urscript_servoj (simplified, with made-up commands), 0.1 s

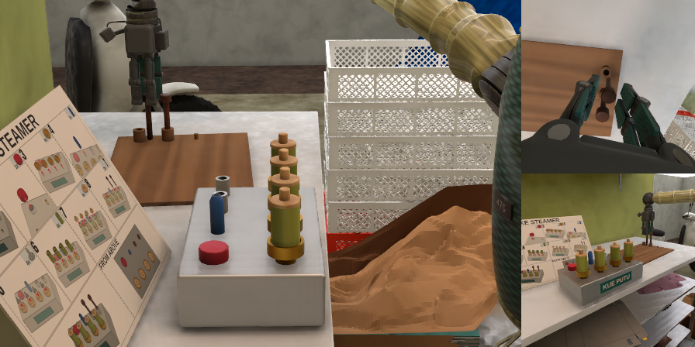R joints 141 69 39 89 -74 -89 30, 697 -634 110, 0 0 -100, -30 -95 0, 38. Torso joints 467. Camera 732 1112 581, -14 -92 -35, -99 16 -2
servoj([2.4675, 1.2087, 0.6892, 1.5554, -1.2933, -1.5594, 0.5200])
rq_move(169)
set_torso([0.467])

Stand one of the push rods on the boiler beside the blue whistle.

servoj([2.4638, 1.2105, 0.6857, 1.5564, -1.2951, -1.5519, 0.5197])
